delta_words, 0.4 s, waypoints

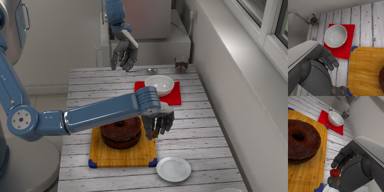R 47 990 1155, 2 100 -1, 31 1 95, 28, tips 22 40 177, 30 87 177, 6 92 179, -18 84 173, -39 87 155. L -99 905 1535, -32 90 -29, -66 -43 -62, 64, tips 21 -24 176, 30 -109 178, 6 -109 178, -18 -110 173, -39 -112 155. Camera 1145, 1 57 82, 100 -1 0

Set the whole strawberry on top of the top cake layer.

R left 72 down 2 away 67 tipaway 1 tipleft 1 close 15t499505499i500500500m500496499r500500500l500500500 L right 0 tipaway 0 close 1t500500500i500500500m500500500r500501500l500500500
